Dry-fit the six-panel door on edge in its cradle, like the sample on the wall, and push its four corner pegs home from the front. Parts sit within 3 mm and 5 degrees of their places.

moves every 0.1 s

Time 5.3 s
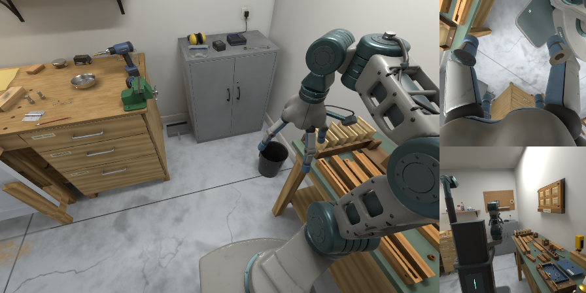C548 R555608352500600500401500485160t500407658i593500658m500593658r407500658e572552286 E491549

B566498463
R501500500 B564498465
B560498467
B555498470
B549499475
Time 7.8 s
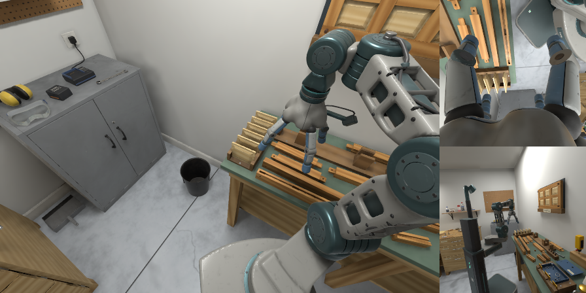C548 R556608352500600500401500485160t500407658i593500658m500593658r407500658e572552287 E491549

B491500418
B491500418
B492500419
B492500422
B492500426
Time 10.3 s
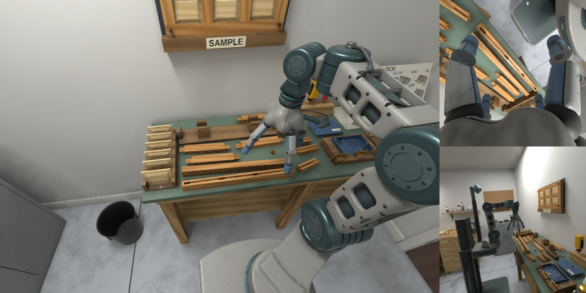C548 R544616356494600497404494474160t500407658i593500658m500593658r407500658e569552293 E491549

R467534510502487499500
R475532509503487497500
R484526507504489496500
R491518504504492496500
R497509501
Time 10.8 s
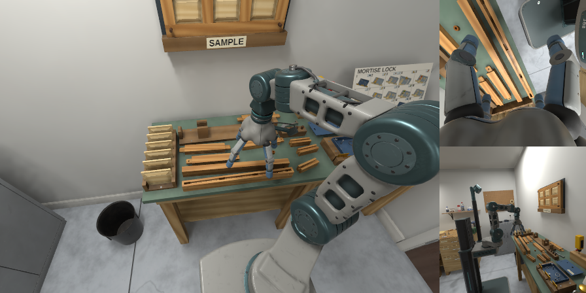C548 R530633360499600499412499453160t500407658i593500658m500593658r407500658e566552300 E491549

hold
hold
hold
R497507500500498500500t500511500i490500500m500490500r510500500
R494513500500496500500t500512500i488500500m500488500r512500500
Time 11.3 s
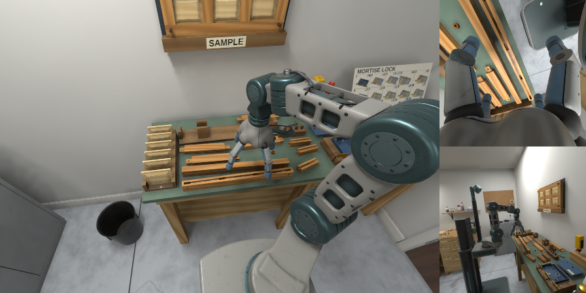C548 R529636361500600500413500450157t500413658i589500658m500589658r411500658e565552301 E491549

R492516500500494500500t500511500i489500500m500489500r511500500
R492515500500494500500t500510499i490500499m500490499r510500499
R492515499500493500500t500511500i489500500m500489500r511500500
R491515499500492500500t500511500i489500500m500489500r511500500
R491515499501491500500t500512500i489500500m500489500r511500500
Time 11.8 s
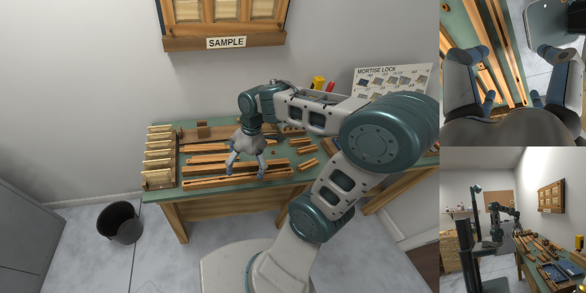C548 R524644360500600500421500439123t500430658i572500658m500572658r428500658e562552305 E491549

R491515500501490500500t500511500i489500500m500489500r511500500
R491515500500490500500t500511500i489500500m500489500r511500500
R491515499500490500500t500512500i489500500m500489500r511500500
R492515499500491501500t500512500i489500500m500489500r511500500
R493515500500492501500t500512500i488500500m500488500r512500500
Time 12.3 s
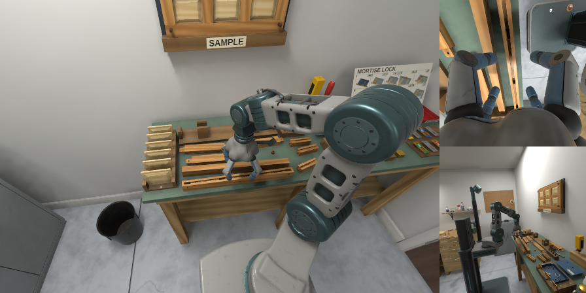C548 R520652360500600500433500426089t500448658i556500658m500556658r444500658e558552310 E491549

R494516500500493500500t500512500i488500500m500488500r512500500
R495516500500494500500t500512500i488500500m500488500r512500500
R497516500501495500500t500506500i487500500m500487500r513500500
R499515500501496500500t500505500i494500500m500494500r506500500
R500509499t500502500i494500500m500494500r506500500
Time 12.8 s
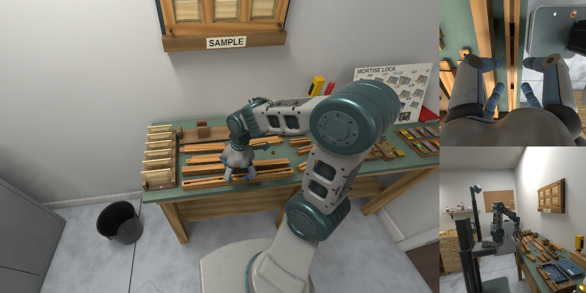C548 R518661360500600500441500419060t500461658i541500658m500541658r459500658e554553314 E491549

Rt500507499i492500498m500492498r508500498
Rt500501500i497500500m500497500r503500500
Rt500499500
R500501501
R500507501i501500500m500501500r499500500
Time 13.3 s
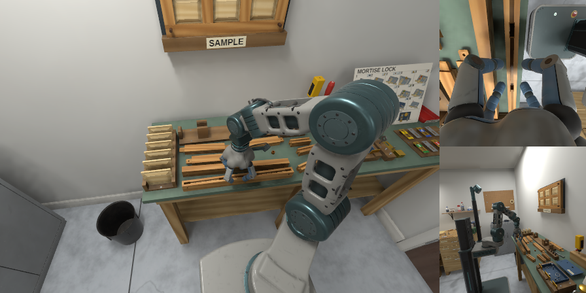C548 R518661360500600500441500419056t500462658i537500658m500537658r463500658e554553315 E491549

R501512501
R501515501
R500515500
R500515500
R500513500
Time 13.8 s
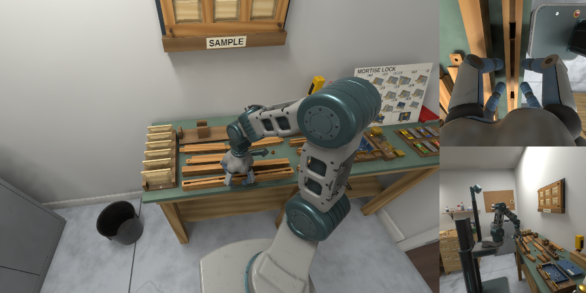C548 R518669361500600500441500419056t500462658i537500658m500537658r463500658e550554319 E491549

R500508500
hold
hold
Rt500505500i495500500m500495500r505500500
hold
Rt500505500i495500500m500495500r505500500
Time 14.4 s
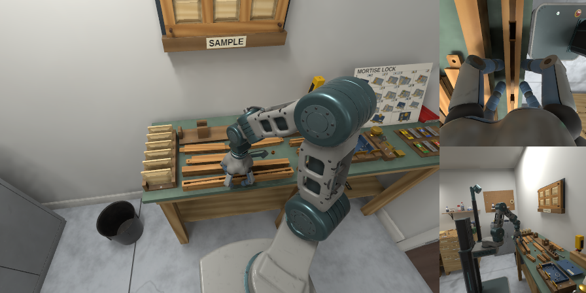C548 R518671360500600500441500419052t500465658i536500658m500536658r464500658e549554320 E491549

Rt500505500i495500500m500495500r505500500
Rt500505500i495500500m500495500r505500500
Rt500505500i495500500m500495500r505500500
Rt500500499i498500500m500498500r500500499
Rt500509496i486500494m500486494r514500494
Rt500519491i473500486m500473486r528500486
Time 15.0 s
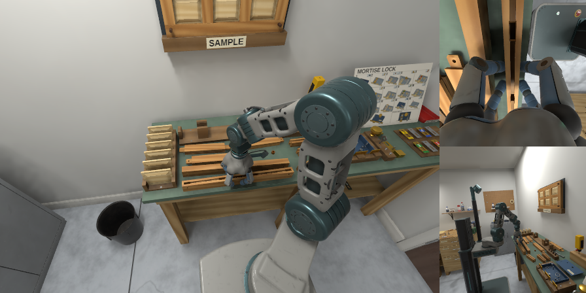C548 R518671360500600500441500419040t500470657i529500658m500529658r470500657e549554320 E491549

Rt500525487i464500479m500464479r537500479
R500497500i466500480m500466480r535500480
R500487500
R500477500t500522489
R500473500
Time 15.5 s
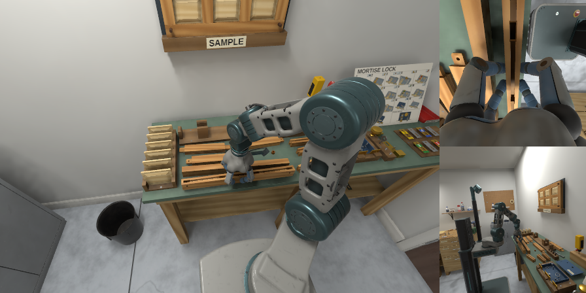C548 R518666360500600500441500419035t500473656i527500657m500527656r473500656e552553317 E491549

R500475500
R500485500
hold
hold
hold
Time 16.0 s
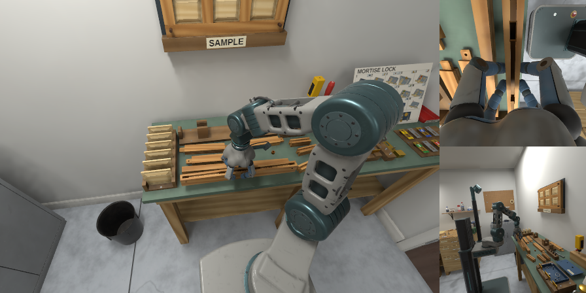C548 R518659360500600500441500419035t500473656i527500657m500527656r473500656e554552314 E491549

hold
R498491506
R495483514
R491479526
R488478536
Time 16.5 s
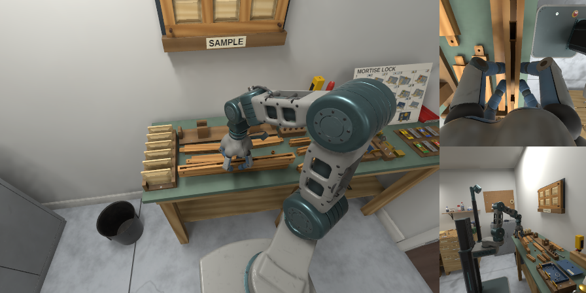C548 R515652369500600500441500419035t500473656i527500657m500527656r473500656e553553316 E491549

R486479544
R485482546
R487489547500500500500
R490495548
R495498550
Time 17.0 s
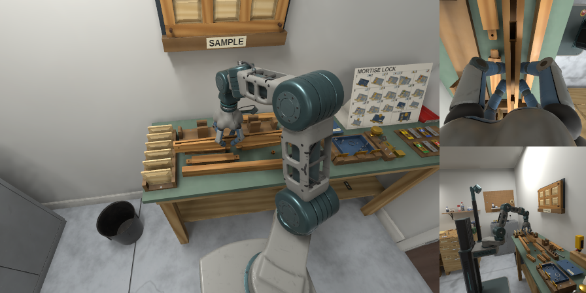C548 R509646394500600499441499419035t500473656i527500657m500527656r473500656e542557332 E491549

R498499551
R500498552t500521490i466500480m500466480
R500497553
R500496552
R500497548
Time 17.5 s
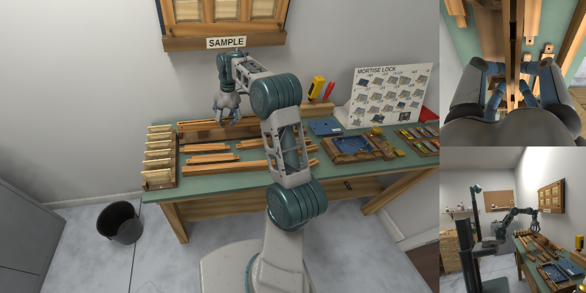C548 R509645422500600499441499419035t500473656i527500657m500527656r473500656e534569353 E491549

R501499539
R500501528
R500506515
R500510505
R500507500
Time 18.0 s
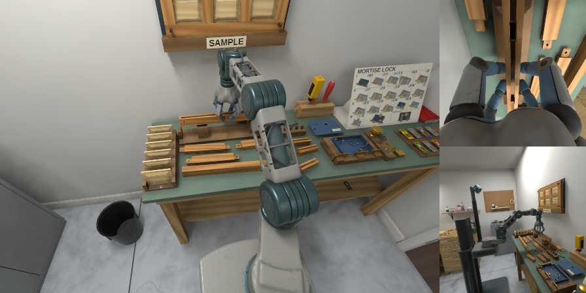C548 R509648432500600499441499419035t500473656i527500657m500527656r473500656e530579363 E491549

hold
hold
hold
R501501500
R501503500
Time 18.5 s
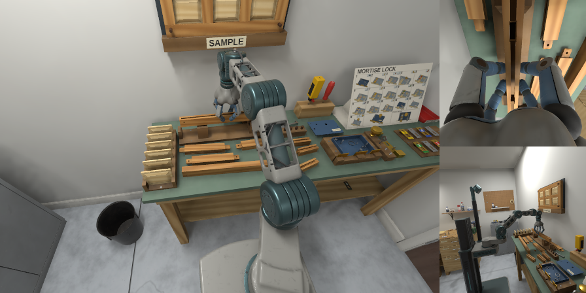C548 R509649432500600500441500419035t500473656i527500657m500527656r473500656e530578363 E491549

R500505500
R500506500
R500507500
R500509500
R500511500
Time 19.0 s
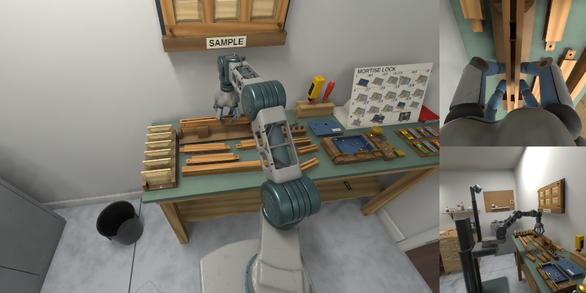C548 R509654432500600500441500419035t500473656i527500657m500527656r473500656e530579364 E491549

R500512500
R500512500
R500511500
R500506500
hold
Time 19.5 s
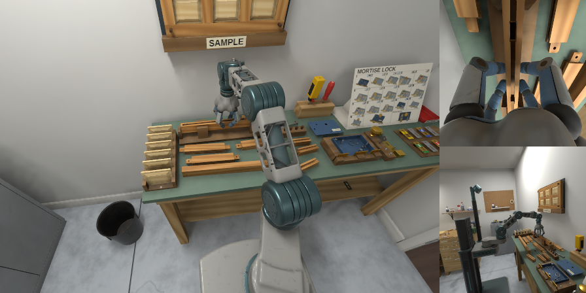C548 R509659432500600500441500419035t500473656i527500656m500527656r473500656e530581364 E491549

hold
R500501500t500510496i481500492m500482492r518500492
Rt500501500i501500500m500501500r501500500
Rt500498500i502500500m500502500r498500500
Rt500496500i504500500m500504500r496500500
Rt500494500i506500500m500506500r494500500
Rt500492501i507500500m500507500r493500500
hold
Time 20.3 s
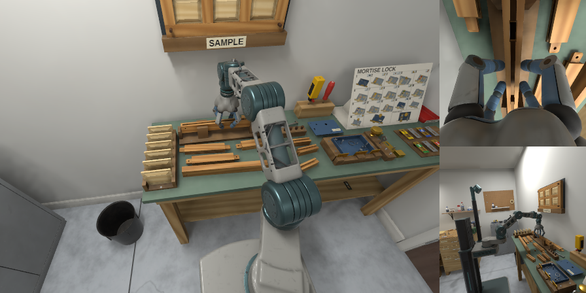C548 R509659432500600500441500419051t500464657i535500657m500535657r465500657e530581364 E491549

Rt500498500i503500500r497500500
R500494500t500500501
R500484500t500501500
R500479499
R501480498
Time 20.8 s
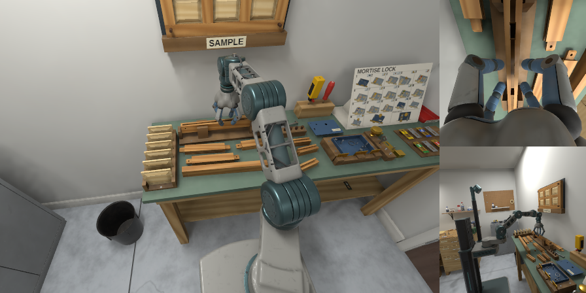C548 R509652432500600500441500419054t500464657i537500657m500537657r463500657e530579364 E491549

R503483494
R507483487
R508481479
R506479473
R502482473
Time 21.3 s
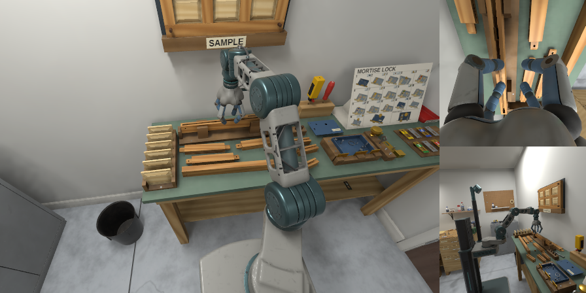C548 R512642422500600501441500419054t500464657i537500657m500537657r463500657e534570355 E491549

R499487478
R499493487
R499497495
hold
R500500500
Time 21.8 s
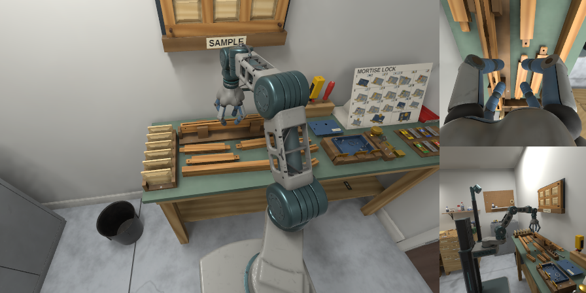C548 R512640417500600500441500419054t500464657i537500657m500537657r463500657e536566350 E491549

hold
B504500500
B515500501
B525500502
B526500502
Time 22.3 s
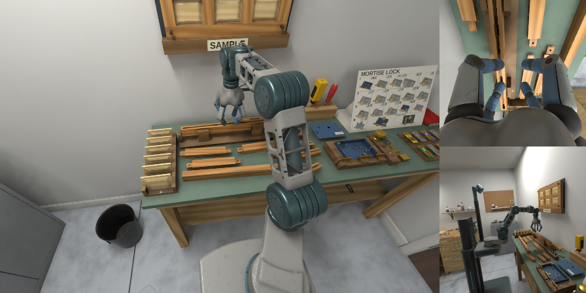C549 R512640417500600500441500419054t500464657i537500657m500537657r463500657e536566348 E491549

B516500502
hold
hold
hold
hold
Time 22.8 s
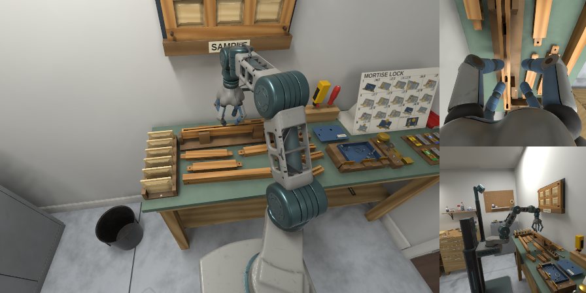C548 R512640417500600500441500419054t500464657i537500657m500537657r463500657e536566350 E491549

hold
R508504508t500496500i503500500m500503500r497500500
R517510519t500492500i507500500m500507500r493500500
R526511529
R532508534
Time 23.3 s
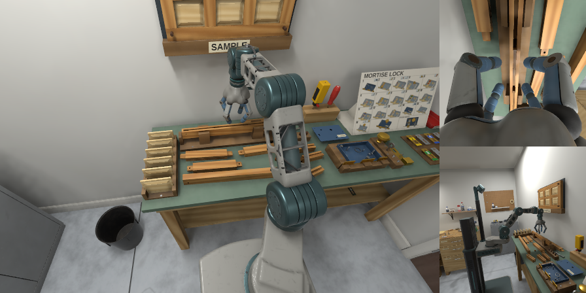C548 R520643426500600499441500419067t500457657i543500657m500543657r457500657e537570356 E491549

R537504534503500500500
R539501533506501500500
R540499530509501501500
R539502528510500501500
R533509523508500500500
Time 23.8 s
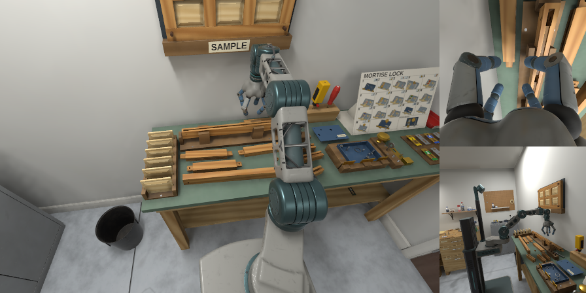C548 R540644443499599511440508420069t500456657i544500657m500544657r456500657e545578364 E491549

R525517519
R517529514500500499500
R512537510497500499500
R506533507494501500500
R502522504492501500500
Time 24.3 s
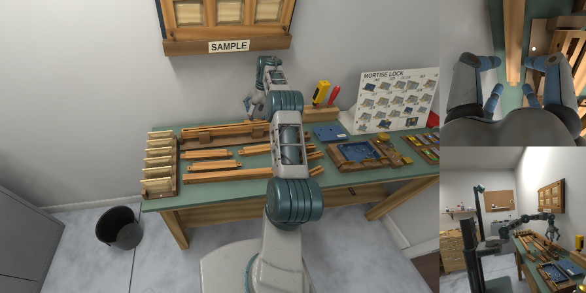C548 R548660449499600506440504420069t500456657i544500657m500544657r456500657e548591372 E491549

R500511501494500499500
hold
hold
hold
hold
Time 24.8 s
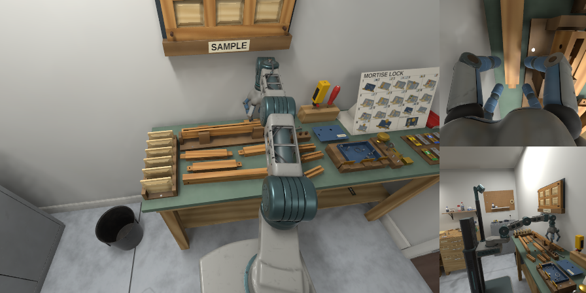C548 R548661449500600502440502420069t500456657i544500657m500544657r456500657e546598375 E491549

R500500500
R500504500
R500512502498500500500
R500517502
R499519501498500500500
